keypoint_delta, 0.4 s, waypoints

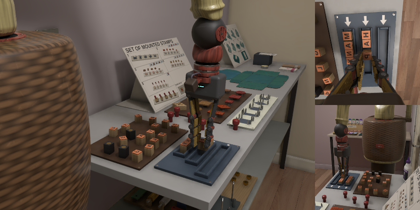R 121 344 745, -1 100 -1, 86 0 -51, 19. Camera 395, 0 32 95, 100 -1 0

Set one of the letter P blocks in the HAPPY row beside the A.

R501504501508499497494499505
